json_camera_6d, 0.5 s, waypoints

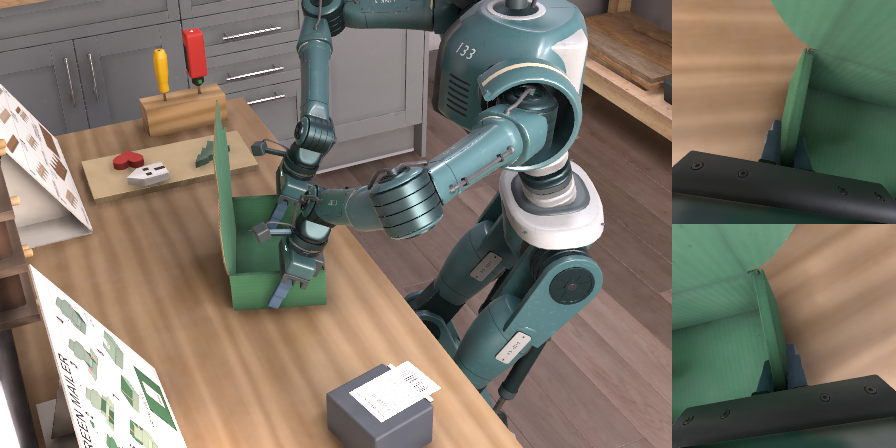R -126 -7 1913, -41 77 48, -7 -56 83, 9. L -108 130 1705, -42 77 48, -8 -56 82, 9. Base. Camera 1877, -2 -83 -56
{"right": {"position": [-0.126, -0.007, 1.913], "rotation": [-0.908, -0.305, -0.286, -0.074, -0.557, 0.827], "gripper": 0.009}, "left": {"position": [-0.108, 0.130, 1.705], "rotation": [-0.902, -0.310, -0.300, -0.082, -0.560, 0.825], "gripper": 0.009}, "base": [0.000, 0.000, 0.000]}

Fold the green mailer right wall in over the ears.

{"right": {"position": [-0.163, -0.001, 1.907], "rotation": [-0.855, -0.192, -0.482, -0.329, -0.518, 0.790], "gripper": 0.007}, "left": {"position": [-0.077, 0.129, 1.708], "rotation": [-0.848, -0.192, -0.494, -0.335, -0.528, 0.781], "gripper": 0.007}, "base": [0.000, 0.000, 0.000]}
